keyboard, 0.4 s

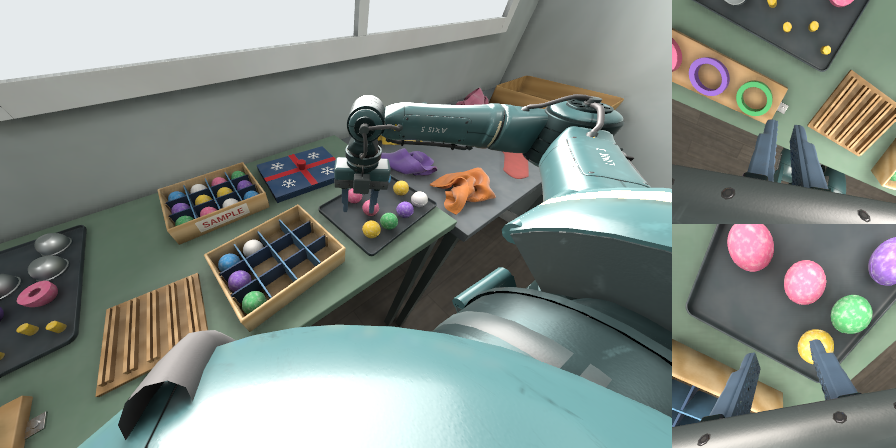R 55 375 394, 1 100 0, 100 -1 -8, 52. L -498 232 31, 0 100 0, 66 0 75, 15. Base. Head -29 48. Camera 456, 0 74 67, 100 0 0

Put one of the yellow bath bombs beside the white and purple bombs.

R> d29 s20
